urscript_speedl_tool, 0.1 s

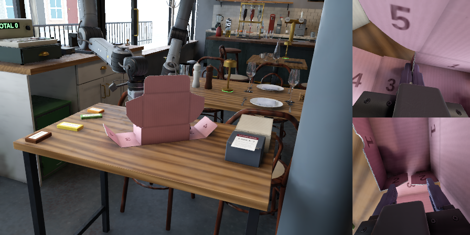R -133 405 1067, 2 100 -4, 37 -4 -93, 66. L 63 444 1109, 25 72 -65, -93 0 -36, 5. Camera 1305, 2 34 94, 100 -5 0

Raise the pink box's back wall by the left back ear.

speedl(in_tool([0.029, 0.001, 0.000, 0.08, -0.03, -0.01]), a=5) # right
rq_move(85) # right
speedl(in_tool([0.027, -0.001, -0.025, -0.04, -0.27, -0.01]), a=5) # left
rq_move(189) # left
